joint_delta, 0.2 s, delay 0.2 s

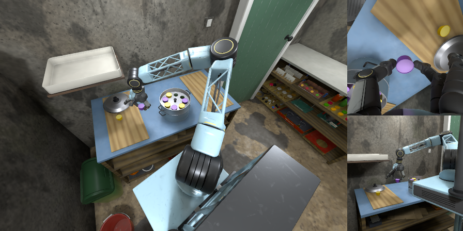R joints 60 68 79 119 -83 66 29, 658 -51 183, 15 0 -99, 87 47 13, 42, tips 0 -34 176, 30 111 167, 0 31 178, -30 110 167. Torso joints 552. Camera -1 157 925, 48 -37 -80, -61 -79 0

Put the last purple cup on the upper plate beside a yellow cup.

R609492525488535510388485t500502500i500500500m500496499r500500500
